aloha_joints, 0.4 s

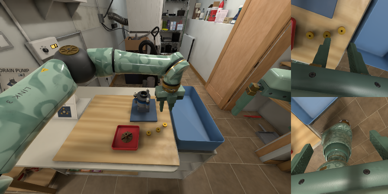R joints 138 62 -100 122 -106 124 -143, 381 -268 285, 0 0 -100, -32 -95 0, 110. L joints 113 4 -101 79 -107 99 58, 506 -32 148, 1 0 -100, 27 -96 0, 34. Torso joints 270. Camera 178 13 493, 75 12 -65, 16 -99 0
[1.965, 0.064, -1.771, 1.372, -1.860, 1.726, 1.019, 0.31, 2.405, 1.076, -1.744, 2.136, -1.848, 2.171, -2.497, 1.00, 0.270]

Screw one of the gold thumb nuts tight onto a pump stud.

[1.843, 0.028, -1.821, 1.362, -1.914, 1.608, 0.979, 0.31, 2.405, 1.077, -1.744, 2.137, -1.847, 2.171, -2.497, 1.00, 0.270]
